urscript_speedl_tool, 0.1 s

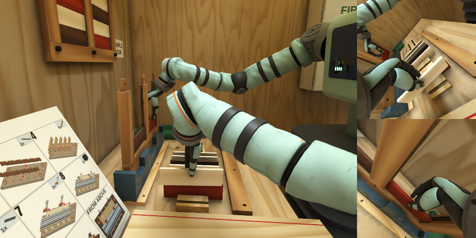R -109 197 827, 5 100 -3, -100 5 7, 9, tips 12 28 105, 18 50 105, 3 49 104. L 31 251 499, -2 100 1, 0 1 -100, 4, tips 13 -32 105, 18 -49 106, 4 -48 104. Base. Camera 353, 0 24 97, 100 1 0

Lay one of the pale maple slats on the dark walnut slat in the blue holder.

speedl(in_tool([0.013, -0.015, -0.045, 0.10, 0.03, -0.53]), a=5) # right
rq_move(210) # right
set_thumb([0.000, 0.000, 0.000]) # right
set_index([0.000, 0.000, 0.000]) # right
set_middle([0.000, -0.013, 0.000]) # right
speedl(in_tool([-0.021, -0.051, -0.060, 0.05, -0.08, -0.68]), a=5) # left
rq_move(255) # left
set_thumb([0.000, 0.000, 0.000]) # left
set_index([0.000, 0.000, 0.000]) # left
set_middle([0.000, 0.000, 0.000]) # left
set_base([0.000, 0.000, 0.00])
